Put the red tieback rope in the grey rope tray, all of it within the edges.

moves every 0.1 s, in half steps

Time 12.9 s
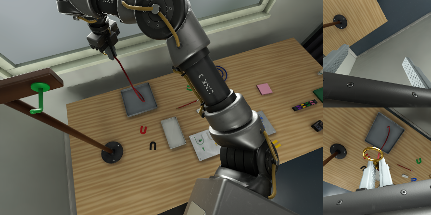C565 R447625362500600499546501589009e500555326 L405574201500600500455500411110e452518158

hold
hold
hold
hold
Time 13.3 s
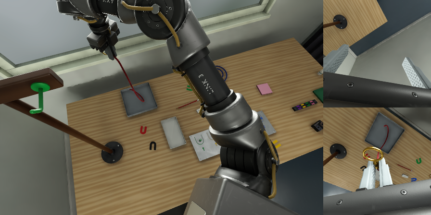C565 R448625362500600499546501589009e500555326 L405574201500600500455500411110e452518158

hold
hold
hold
hold
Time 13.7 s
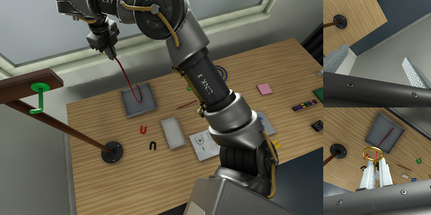C565 R447626362500600499546501589009e500555326 L405574201500600500455500411110e452518158

hold
hold
hold
hold
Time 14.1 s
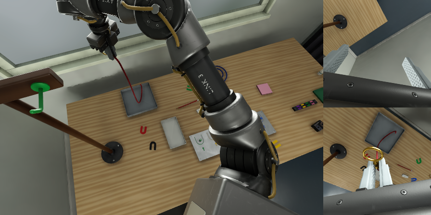C565 R447626362500600499546501589009e500555326 L405574201500600500455500411110e452518158

hold
hold
hold
hold
